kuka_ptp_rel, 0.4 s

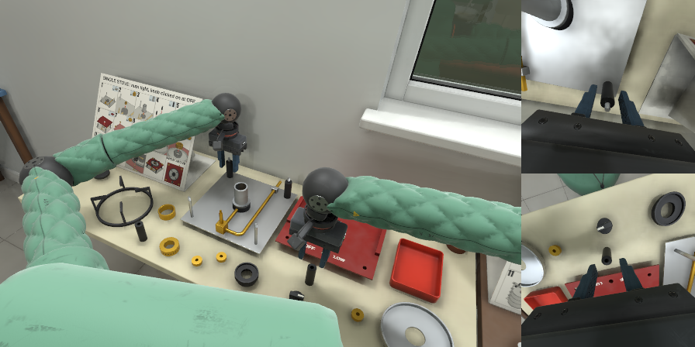R joints 102 16 -94 121 -81 83 -89, 514 139 101, 0 1 -100, -22 98 1, 41. L joints 55 76 -46 109 85 -102 42, 666 557 65, 0 0 -100, -22 97 0, 40. Torso joints 460. Base. Camera 68 -67 731, 60 49 -63, 64 -76 2

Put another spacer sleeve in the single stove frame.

R: PTP_REL {A1 -0.98, A2 0.09, A3 -0.94, A4 0.11, A5 -1.42, A6 -0.57, A7 0.00}
L: PTP_REL {A1 1.14, A2 0.34, A3 0.88, A4 0.51, A5 1.14, A6 -1.78, A7 0.33}
